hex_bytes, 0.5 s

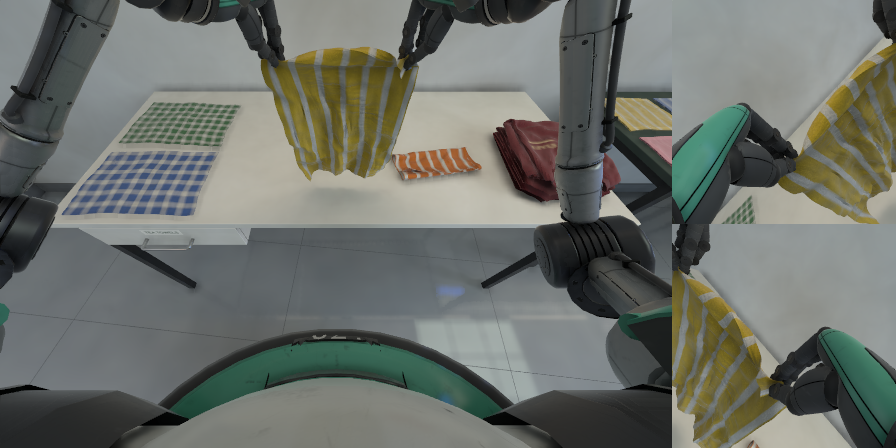R 125 169 454, -19 91 37, -43 -42 80, 0, tips 18 38 125, 23 50 126, 7 49 126, -12 47 121, -28 49 109. L -107 169 455, 16 91 37, -37 40 -84, 0, tips 15 -42 125, 22 -51 126, 5 -51 125, -13 -47 121, -27 -49 110. Base. Head 0 54. Camera 1369, 0 84 54, 100 0 0

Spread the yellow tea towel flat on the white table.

9D14FA78580E7D9835FFF80080080080080080080080080080080080080080080091CB5776D803821828FFF800800800800800800800800800800800800800800800800800800800800
